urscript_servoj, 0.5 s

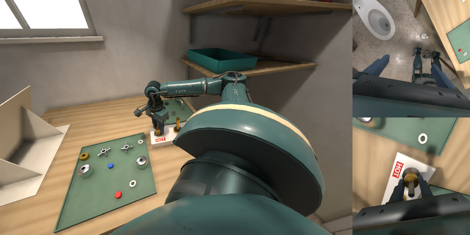R joints 71 85 -77 113 -94 85 -52, 367 -415 898, 0 -1 -100, 98 -17 0, 36. L joints -6 124 37 119 -46 96 -136, 307 281 1163, 0 0 -100, 0 -100 0, 110. Torso joints 369. Base. Head -61 38. Camera 71 -75 1310, 39 -69 -61, -87 -49 0
servoj([1.2332, 1.4859, -1.3394, 1.9739, -1.6424, 1.4916, -0.9085]) # right
rq_move(171) # right
servoj([-0.1000, 2.1697, 0.6523, 2.0685, -0.8003, 1.6715, -2.3689]) # left
rq_move(0) # left
set_torso([0.369])
set_base([0.000, 0.000, 0.0000])
set_head([-1.0560, 0.6606])

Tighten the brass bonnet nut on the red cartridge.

servoj([1.2717, 1.4856, -1.3787, 1.9753, -1.6421, 1.4873, 0.2056]) # right
rq_move(193) # right
servoj([-0.1011, 2.1693, 0.6532, 2.0662, -0.8001, 1.6732, -2.3698]) # left
set_base([0.000, 0.000, 0.0004])
